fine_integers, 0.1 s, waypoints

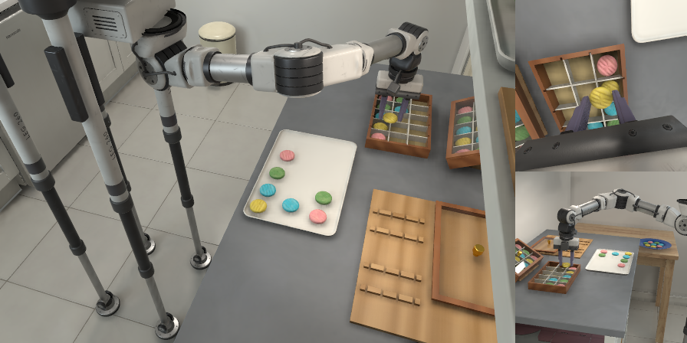R 784 221 65, -1 0 -100, -100 -7 1, 40. Base. Camera 738 -783 758, -24 68 -69, 95 31 -2
78450,22053,6461,22959,-21364,-51,3998,0,0,0

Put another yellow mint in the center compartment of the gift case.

80781,25909,5766,22437,-22014,12,3768,-67,-19,-3
